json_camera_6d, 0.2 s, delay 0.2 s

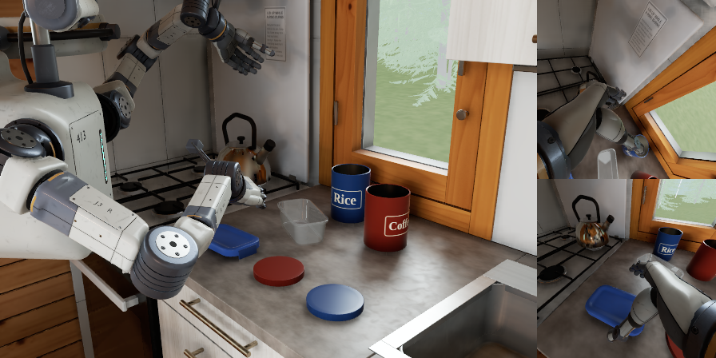R -91 70 1167, -34 63 70, 68 -35 64, 96, tips 15 -22 117, 21 116 118, 4 117 120, -13 118 115, -28 112 97. L -11 -301 1272, 87 43 24, 25 3 -97, 96, tips 15 12 123, 21 -106 124, 4 -106 125, -13 -107 122, -28 -104 102. Camera 534, -2 -95 -32
{"right": {"position": [-0.091, 0.070, 1.167], "rotation": [-0.649, -0.697, 0.305, 0.680, -0.352, 0.644], "gripper": 0.096, "thumb": [0.015, -0.022, 0.117], "index": [0.021, 0.116, 0.118], "middle": [0.004, 0.117, 0.120], "ring": [-0.013, 0.118, 0.115], "little": [-0.028, 0.112, 0.097]}, "left": {"position": [-0.011, -0.301, 1.272], "rotation": [0.428, -0.900, 0.080, 0.254, 0.034, -0.967], "gripper": 0.096, "thumb": [0.015, 0.012, 0.123], "index": [0.021, -0.106, 0.124], "middle": [0.004, -0.106, 0.125], "ring": [-0.013, -0.107, 0.122], "little": [-0.028, -0.104, 0.102]}}

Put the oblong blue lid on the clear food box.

{"right": {"position": [-0.098, 0.092, 1.193], "rotation": [-0.661, -0.688, 0.300, 0.663, -0.348, 0.662], "gripper": 0.096, "thumb": [0.015, -0.023, 0.117], "index": [0.021, 0.116, 0.118], "middle": [0.004, 0.117, 0.120], "ring": [-0.013, 0.118, 0.115], "little": [-0.029, 0.114, 0.095]}, "left": {"position": [-0.011, -0.300, 1.272], "rotation": [0.428, -0.900, 0.081, 0.253, 0.034, -0.967], "gripper": 0.096, "thumb": [0.015, 0.012, 0.123], "index": [0.021, -0.106, 0.124], "middle": [0.004, -0.106, 0.125], "ring": [-0.013, -0.107, 0.122], "little": [-0.028, -0.104, 0.102]}}
